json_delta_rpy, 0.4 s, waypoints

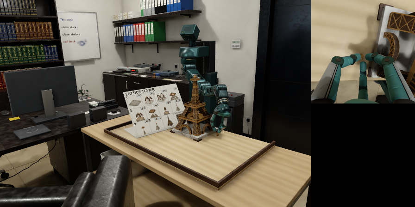R 468 534 53, 20 -13 -97, -40 -92 4, 14, tips 0 -16 153, 13 8 152, -13 8 152. Base. Camera 1635 1259 594, -65 -71 -26, -73 69 -4

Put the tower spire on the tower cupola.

{"arm": {"position": {"x": -0.1, "y": 0.0, "z": -10.2}, "rotation": {"roll": 0.1, "pitch": 0.0, "yaw": 0.0}, "thumb": {"thumb_x": 0.0, "thumb_y": 0.0, "thumb_z": 0.3}, "index": {"index_x": 0.1, "index_y": 0.5, "index_z": 0.1}, "middle": {"middle_x": -0.1, "middle_y": 0.5, "middle_z": 0.1}}, "base": {"forward": 0.1, "left": 0.0, "turn_left": 0.0}}
